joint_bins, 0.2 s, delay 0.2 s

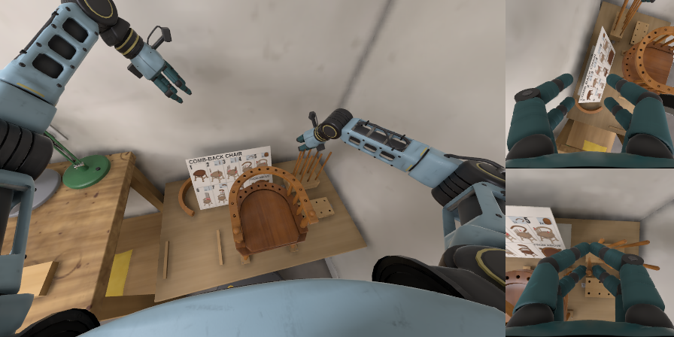R joints 56 58 -68 95 57 -59 121, 588 -297 374, 47 6 -88, 13 -99 0, 0, tips 19 -6 130, 19 7 131, -19 10 132, -19 -12 131. L joints 93 26 -70 51 98 -88 48, 646 140 616, 17 -45 -88, -93 -37 0, 42, tips 18 29 131, 19 -29 131, -19 -29 131, -19 29 131. Torso joints 805. Base. Head -8 54. Camera 127 -11 895, 57 -8 -81, -14 -99 0

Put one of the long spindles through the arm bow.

132 131 131 133 132 121 128 0 128 128 128 128 128 128 128 128 128 128 128 128 128 128 128 128 128 128 128 96 128 128 128 128 128 128 128 128 128 128 128 128 128 128 128 128 128 128
